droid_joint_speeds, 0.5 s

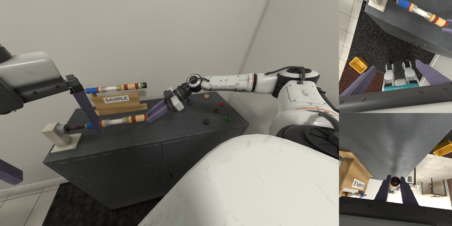R joints 82 84 -94 106 -46 41 116, 489 -274 83, 42 70 -58, -86 52 0, 30. L joints 120 14 -87 93 -60 98 -98, 372 3 249, 0 0 -100, 0 -100 0, 128. Torso joints 382. Head -44 40. Camera 130 -59 456, 55 -53 -65, -70 -72 0

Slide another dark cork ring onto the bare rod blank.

[0.00, -0.03, 0.00, 0.00, -0.02, -0.03, 0.03, 0.63, 0.00, 0.00, 0.00, 0.00, 0.00, 0.00, 0.00, 0.00, 0.000, 0.00, 0.00]
